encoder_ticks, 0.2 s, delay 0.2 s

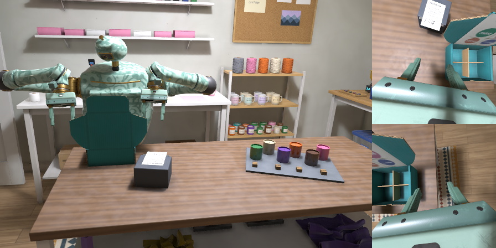R joints 123 51 -88 121 -128 100 31, 527 -188 156, 49 9 -87, 17 -99 -1, 66. L joints 115 49 -77 121 -136 109 27, 529 178 168, 51 -9 -86, -17 -99 1, 66. Torso joints 198. Base. Camera 1710 128 528, -94 15 -31, 15 99 2
3450,2633,1043,3427,590,3182,2400,66,3356,2602,1177,3419,503,3292,2350,66,198,0,0,2048

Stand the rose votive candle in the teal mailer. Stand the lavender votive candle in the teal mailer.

3451,2630,1042,3427,589,3183,2402,66,3356,2605,1177,3421,504,3291,2350,66,198,1,11,2051
